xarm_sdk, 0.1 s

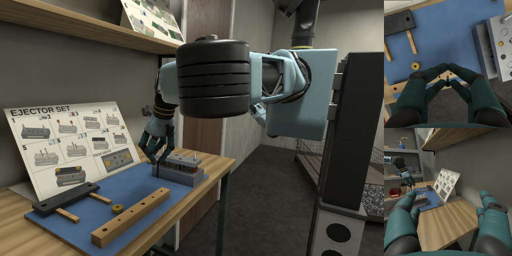R 472 -319 1157, 46 89 -7, 89 -46 2, 112, tips 19 -66 131, 19 66 131, -19 66 131, -19 -66 131. L 392 274 1004, 26 -7 -96, -28 -96 0, 0, tips 19 7 130, 19 -7 130, -19 -12 132, -19 12 131. Base. Camera 5 774 1226, 46 -87 -20, -88 -47 4
right.set_servo_cartesian([472.4, -319.2, 1157.5, 160.5, -85.7, 82.2])
right.set_gripper_position(850)
right.move_thumb(18.6, -65.8, 131.2)
right.move_index(18.6, 65.7, 131.2)
right.move_middle(-18.6, 65.7, 131.2)
right.move_ring(-18.6, -65.7, 131.2)
left.set_servo_cartesian([391.6, 274.1, 1004.5, -179.9, -15.8, -16.1])
left.set_gripper_position(0)
left.move_thumb(18.7, 6.7, 130.1)
left.move_index(18.6, -6.7, 130.4)
left.move_middle(-18.6, -12.0, 131.5)
left.move_ring(-18.6, 12.0, 131.5)
base.move(0.0, 0.0, 0.0)

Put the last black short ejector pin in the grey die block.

right.set_servo_cartesian([473.1, -319.5, 1157.1, 160.0, -85.7, 82.7])
left.set_servo_cartesian([407.0, 211.3, 1019.9, -180.0, -15.7, -26.1])
left.move_thumb(18.7, 4.4, 130.2)
left.move_index(18.6, -4.2, 129.4)
left.move_middle(-18.6, -5.4, 129.3)
left.move_ring(-18.6, 5.5, 129.3)
base.move(-0.1, 0.2, 0.0)
